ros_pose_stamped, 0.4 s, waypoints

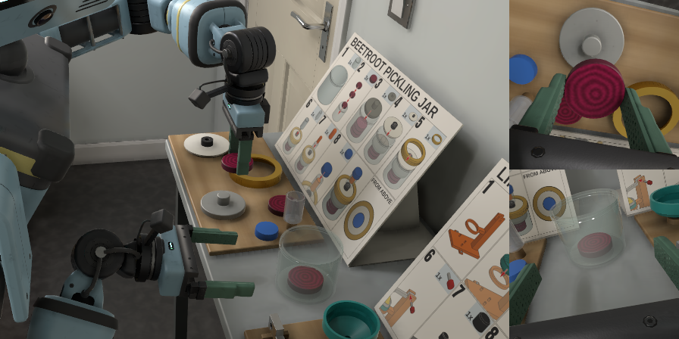R 436 -65 67, 98 -2 -17, -2 -100 -1, 110. L 489 167 110, -1 1 -100, -1 100 1, 54. Base. Camera 228 -792 690, 25 82 -52, 97 -25 8
right_pose: {position: {x: 0.4357, y: -0.0652, z: 0.0665}, orientation: {x: 0.766, y: -0.010, z: 0.643, w: 0.002}}
right_gripper: {position: 0.1100}
left_pose: {position: {x: 0.4888, y: 0.1670, z: 0.1100}, orientation: {x: 0.003, y: -1.000, z: -0.003, w: 0.003}}
left_gripper: {position: 0.0539}
base: {forward: 0.0000, left: 0.0000, turn_left: 0.000}

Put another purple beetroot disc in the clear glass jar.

right_pose: {position: {x: 0.4356, y: -0.0652, z: 0.0666}, orientation: {x: 0.766, y: -0.009, z: 0.643, w: 0.002}}
left_pose: {position: {x: 0.5295, y: 0.0298, z: 0.1245}, orientation: {x: 0.003, y: -1.000, z: 0.000, w: 0.002}}
left_gripper: {position: 0.0507}
base: {forward: 0.0000, left: 0.0001, turn_left: 0.000}
